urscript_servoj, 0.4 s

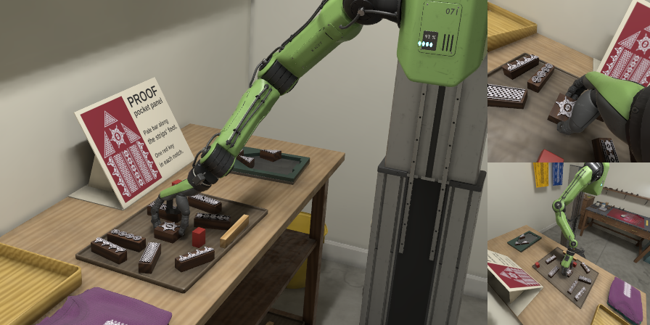R joints -26 44 75 -46 118, 247 -584 32, 23 -1 -97, -4 -100 0, 56, tips 15 11 124, 24 82 125, 6 82 125, -10 40 66. Torso joints 872. Base. Camera 1564 198 854, -84 -37 -39, -42 91 3
servoj([-0.4621, 0.7695, 1.3056, -0.7982, 2.0629])
rq_move(106)
set_thumb([0.015, 0.011, 0.124])
set_index([0.024, 0.082, 0.125])
set_middle([0.006, 0.082, 0.125])
set_ring([-0.010, 0.040, 0.066])
set_torso([0.872])
set_base([0.000, 0.000, 0.0000])

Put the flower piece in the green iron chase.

servoj([-0.4643, 0.7709, 1.3056, -0.7944, 2.0617])
rq_move(152)
set_thumb([0.016, 0.026, 0.122])
set_index([0.023, 0.076, 0.125])
set_middle([0.006, 0.076, 0.124])
set_ring([-0.010, 0.040, 0.063])
set_base([0.000, 0.000, -0.0004])
